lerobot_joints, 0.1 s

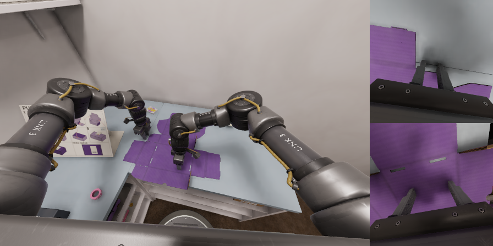R joints 82 -9 -114 86 -67 -6 103, 426 41 15, 0 0 -100, -99 14 0, 75. L joints 88 23 -126 71 -56 11 38, 586 281 13, -4 1 -100, 97 -22 -4, 26. Torso joints 767. Base. Head 3 48. Camera 125 4 662, 67 3 -74, 5 -100 0
{"right_j1.pos": 82.5, "right_j2.pos": -9.0, "right_j3.pos": -113.6, "right_j4.pos": 86.1, "right_j5.pos": -67.1, "right_j6.pos": -5.8, "right_j7.pos": 103.3, "right_grip.pos": 68, "left_j1.pos": 88.1, "left_j2.pos": 23.0, "left_j3.pos": -125.5, "left_j4.pos": 70.8, "left_j5.pos": -56.4, "left_j6.pos": 11.1, "left_j7.pos": 38.2, "left_grip.pos": 24, "t1.pos": 767.5, "forward.pos": 0.0, "left.pos": 0.0, "turn_left.pos": 0.0, "pan.pos": 3.0, "tilt.pos": 48.0}

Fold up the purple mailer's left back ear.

{"right_j1.pos": 81.0, "right_j2.pos": -9.1, "right_j3.pos": -114.7, "right_j4.pos": 84.4, "right_j5.pos": -66.0, "right_j6.pos": -6.1, "right_j7.pos": 101.9, "right_grip.pos": 69, "left_j1.pos": 87.9, "left_j2.pos": 22.3, "left_j3.pos": -125.2, "left_j4.pos": 70.5, "left_j5.pos": -56.7, "left_j6.pos": 11.1, "left_j7.pos": 38.6, "left_grip.pos": 24, "t1.pos": 766.1, "forward.pos": 0.0, "left.pos": 0.0, "turn_left.pos": 0.0, "pan.pos": 3.0, "tilt.pos": 48.0}
